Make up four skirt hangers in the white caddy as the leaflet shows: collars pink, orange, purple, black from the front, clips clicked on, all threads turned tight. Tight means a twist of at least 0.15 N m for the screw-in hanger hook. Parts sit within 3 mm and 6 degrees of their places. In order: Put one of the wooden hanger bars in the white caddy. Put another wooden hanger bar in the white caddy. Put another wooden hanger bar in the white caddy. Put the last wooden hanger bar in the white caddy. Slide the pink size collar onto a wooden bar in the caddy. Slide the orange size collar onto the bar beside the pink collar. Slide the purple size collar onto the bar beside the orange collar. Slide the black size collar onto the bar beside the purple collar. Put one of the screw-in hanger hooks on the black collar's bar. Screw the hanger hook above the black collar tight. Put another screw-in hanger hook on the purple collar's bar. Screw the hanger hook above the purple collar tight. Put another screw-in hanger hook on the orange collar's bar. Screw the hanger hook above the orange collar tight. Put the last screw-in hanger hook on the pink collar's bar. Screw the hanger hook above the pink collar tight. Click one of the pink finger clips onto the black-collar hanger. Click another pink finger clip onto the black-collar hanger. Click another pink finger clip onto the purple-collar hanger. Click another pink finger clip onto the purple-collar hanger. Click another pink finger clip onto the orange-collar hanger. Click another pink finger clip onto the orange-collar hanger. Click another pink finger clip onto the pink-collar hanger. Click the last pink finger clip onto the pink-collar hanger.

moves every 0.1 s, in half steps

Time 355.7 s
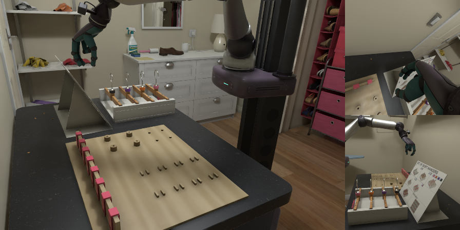C522 R426544470506600499405506531034t515522625i524572625m506571626r490540566l479539559e538477465

R462618424498412508500
R469636440498414508500
R478648455496420508500e408514571
R484652471496430506500
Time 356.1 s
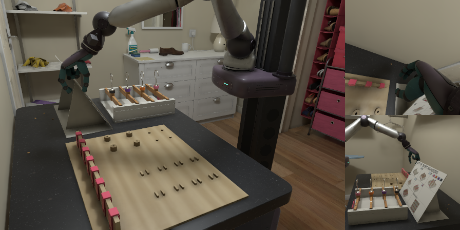C522 R420565458503600501402503481034t515522625i524572625m506571626r490540566l479539559e526478474

R491652482496440506500
R495638490496458504500
R498618498496476502500
R500578502
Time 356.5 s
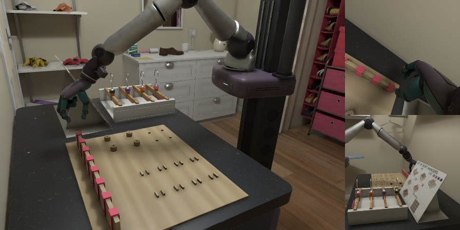C522 R418589455500600501411500454034t515522625i524572625m506571626r490540566l479539559e511485485

R502542504
hold
hold
hold
